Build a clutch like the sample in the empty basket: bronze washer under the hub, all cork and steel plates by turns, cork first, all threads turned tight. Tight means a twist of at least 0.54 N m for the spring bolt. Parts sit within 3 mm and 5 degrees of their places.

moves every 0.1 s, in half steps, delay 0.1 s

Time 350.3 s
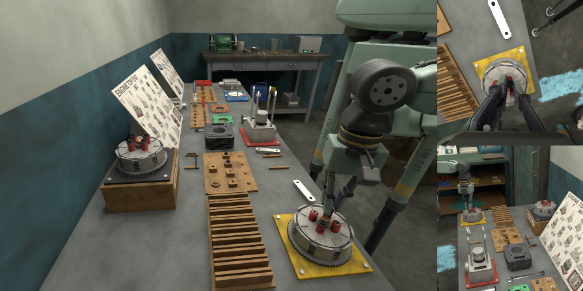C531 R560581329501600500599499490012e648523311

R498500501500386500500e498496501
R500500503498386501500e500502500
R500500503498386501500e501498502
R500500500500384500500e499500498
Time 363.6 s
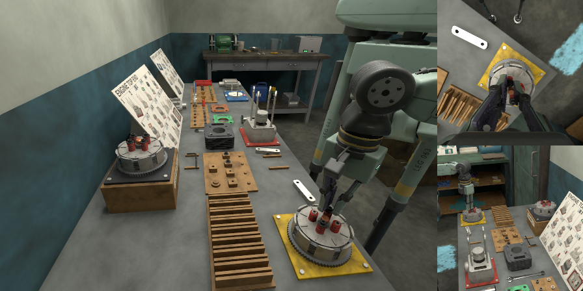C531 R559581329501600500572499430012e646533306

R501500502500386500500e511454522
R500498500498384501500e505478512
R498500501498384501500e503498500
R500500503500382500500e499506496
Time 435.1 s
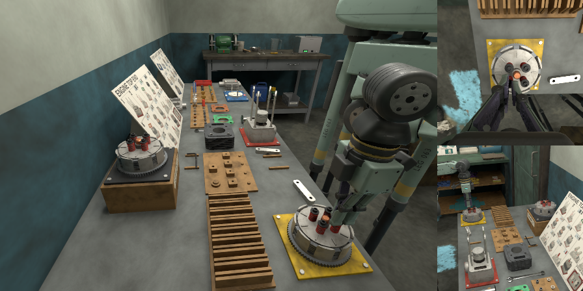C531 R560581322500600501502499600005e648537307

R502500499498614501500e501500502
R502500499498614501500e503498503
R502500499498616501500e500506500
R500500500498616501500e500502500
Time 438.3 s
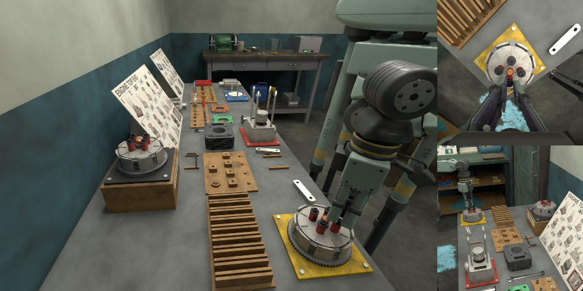C531 R560580322500600500547500589012e651523313

R498500501500386500500e497498500
R499500498502384499500e497502497
R499500498502384499500e499500498
R497500500500386500500e498494501
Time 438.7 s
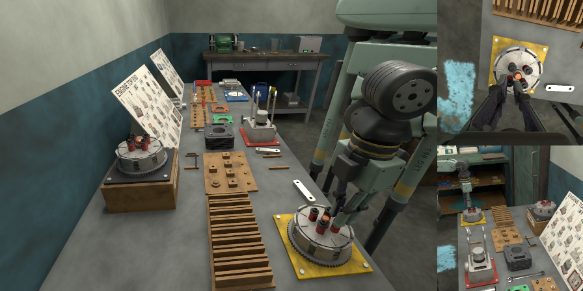C531 R560580322500600500462500592012e650523312

R499500498500384500500e500506497
R500500500500384500500e500500500
R499500498501386502500e501498502
R499500498501386502500e501500502
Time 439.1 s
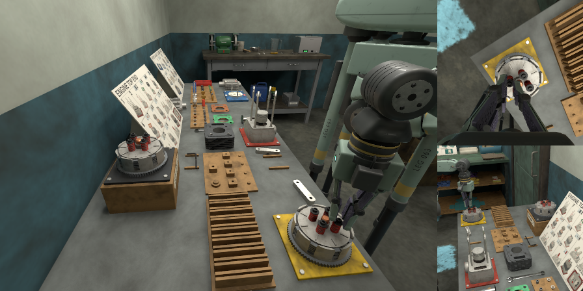C531 R560581321500600500405500530012e650523312

R500500497500382500500e501498502
R502504499502384499500e500504497
R502506499500388500500
R502504499500422500500
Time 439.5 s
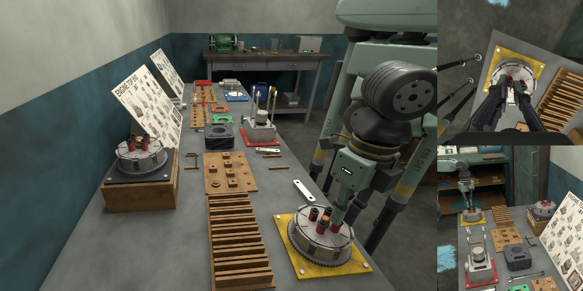C531 R560581321500600500415500447012e650523312

R500500500
R500500500500494500500
hold
hold
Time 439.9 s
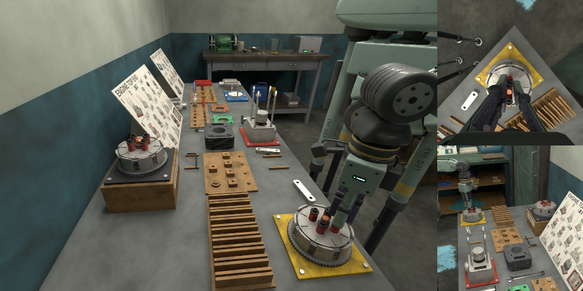C531 R560581321500600500439500421012e650520314

R500500500500502500488
hold
hold
hold
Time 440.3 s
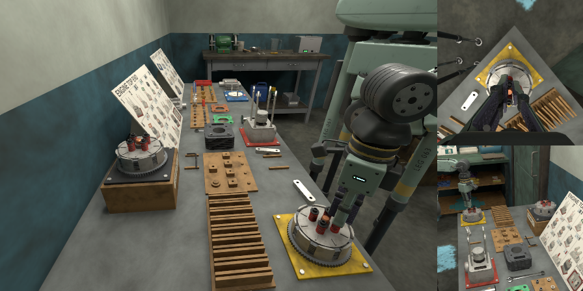C531 R560581321500600500438500421006e650520314

hold
hold
R500500500500502500500
R500500500500538500500
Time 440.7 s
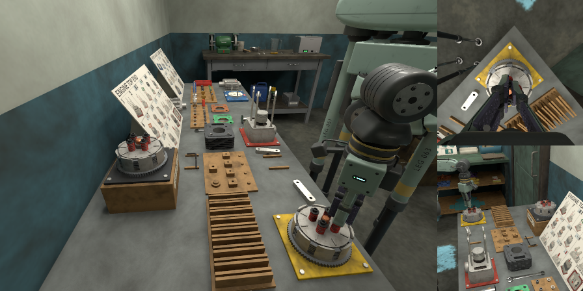C531 R560581321500600500438500421005e650520314

R498498501500586500500
R498498501500610500500
R498498501500616500500
R501498502500614500500e490554479
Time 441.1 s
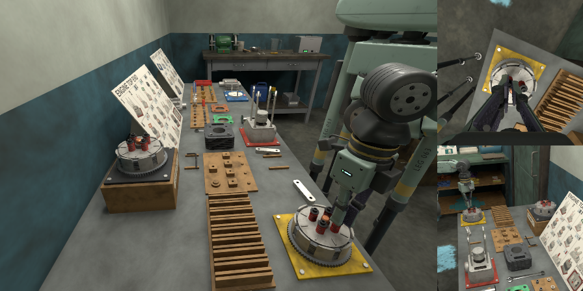C531 R560581321500600500407500463005e649529310

R501500502500616500500e496522493
R501500502500616500500e499514496
R501500502498616501500e500504500
R501500502500616500500e499504498
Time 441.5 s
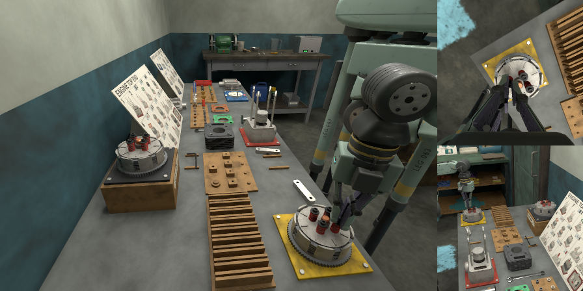C531 R560581321500600500412500548005e648536307

R501500502500616500500e501496502
R501500502500616500500e501498502
R501500502498614501500e500498503
R500500500498616501500e503496503
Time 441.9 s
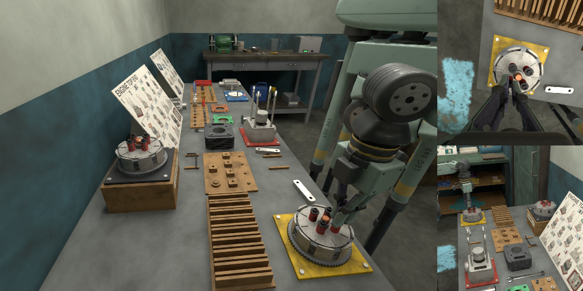C531 R560581322500600500480500598005e648536307

R502500499500618500500e500502500
R502500499500616500500e501498502
R502500499498616501500e500506500
R502500499498614501500e498502501
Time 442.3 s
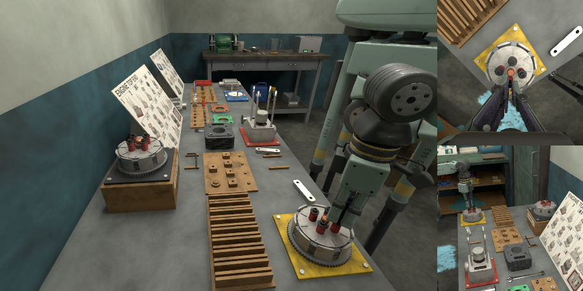C531 R560581321500600501562500578005e648536307

R500500500499614498500e497504497
R500500500499616498500e500496500
R500500497500618500500e501496502
R500500497500614500500e503500500
